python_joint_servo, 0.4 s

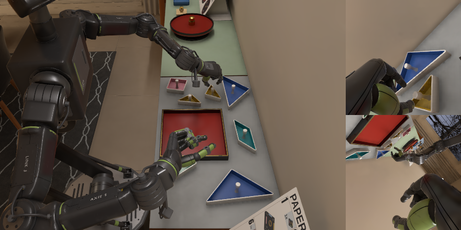R joints -14 71 25 105 -38 54 10, 475 -356 299, 94 34 4, -31 90 -31, 17, tips 15 24 124, 15 69 126, 6 43 74, -10 40 66, -22 39 60. L joints 71 29 -85 92 24 -84 65, 594 163 78, 12 33 -94, -99 -6 -15, 16, tips 15 -25 125, 16 -69 126, 6 -44 75, -10 -40 66, -21 -39 59. Torso joints 428. Base. Camera 369 -861 912, 3 71 -70, 100 -7 -3
right.servo_j([-0.240, 1.242, 0.444, 1.829, -0.669, 0.939, 0.169])
right.gripper.move(0.017)
right.move_thumb(0.015, 0.024, 0.124)
right.move_index(0.015, 0.069, 0.126)
right.move_middle(0.006, 0.043, 0.074)
right.move_ring(-0.010, 0.040, 0.066)
right.move_little(-0.022, 0.039, 0.060)
left.servo_j([1.240, 0.514, -1.481, 1.603, 0.427, -1.471, 1.133])
left.gripper.move(0.016)
left.move_thumb(0.015, -0.025, 0.125)
left.move_index(0.016, -0.069, 0.126)
left.move_middle(0.006, -0.044, 0.075)
left.move_ring(-0.010, -0.040, 0.066)
left.move_little(-0.021, -0.039, 0.059)
torso.move(0.428)
base.move(0.000, 0.000, 0.000)

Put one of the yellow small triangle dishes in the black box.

right.servo_j([-0.267, 1.211, 0.453, 1.857, -0.676, 0.883, 0.204])
right.gripper.move(0.016)
right.move_thumb(0.015, 0.025, 0.124)
right.move_index(0.016, 0.068, 0.125)
right.move_ring(-0.010, 0.040, 0.065)
right.move_little(-0.021, 0.039, 0.060)
left.servo_j([1.217, 0.509, -1.488, 1.582, 0.414, -1.444, 1.131])
left.gripper.move(0.007)
left.move_thumb(0.015, -0.032, 0.125)
left.move_index(0.016, -0.064, 0.126)
left.move_little(-0.021, -0.039, 0.060)
